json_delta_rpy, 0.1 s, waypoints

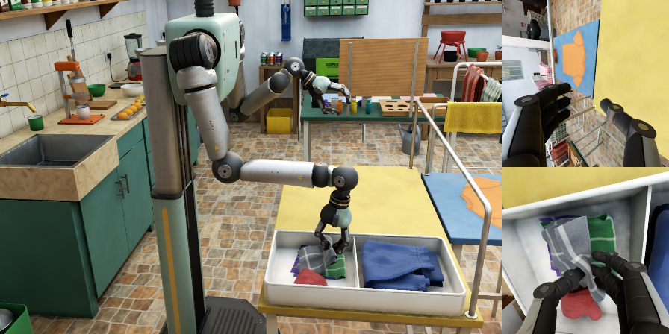R 482 -295 81, -18 0 -98, 98 -3 -18, 0, tips 0 -7 144, 23 20 147, 0 11 147, -23 20 146. L 503 237 384, 79 -1 -62, -62 1 -79, 45, tips 0 32 145, 23 -31 147, 0 -31 146, -23 -31 147. Base. Camera 518 -1591 869, -19 91 -37, 98 19 -4

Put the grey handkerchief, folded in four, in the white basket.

{"right": {"position": {"x": 17.3, "y": -0.2, "z": -25.8}, "rotation": {"roll": -0.1, "pitch": -0.5, "yaw": -4.0}, "grip": 0.01, "thumb": {"thumb_x": 0.0, "thumb_y": 3.0, "thumb_z": -1.3}, "index": {"index_x": 0.0, "index_y": 0.1, "index_z": 0.3}, "middle": {"middle_x": 0.0, "middle_y": -5.5, "middle_z": -2.0}, "ring": {"ring_x": 0.0, "ring_y": -0.4, "ring_z": 0.3}}, "left": {"position": {"x": 0.1, "y": -0.7, "z": 0.1}, "rotation": {"roll": 0.2, "pitch": 0.1, "yaw": 0.0}, "thumb": {"thumb_x": 0.0, "thumb_y": 0.6, "thumb_z": 0.0}, "index": {"index_x": 0.0, "index_y": -0.2, "index_z": -0.1}, "middle": {"middle_x": 0.0, "middle_y": 0.2, "middle_z": 0.5}, "ring": {"ring_x": 0.0, "ring_y": -0.5, "ring_z": -0.1}}, "base": {"forward": 0.0, "left": 0.7, "turn_left": 0.0}}
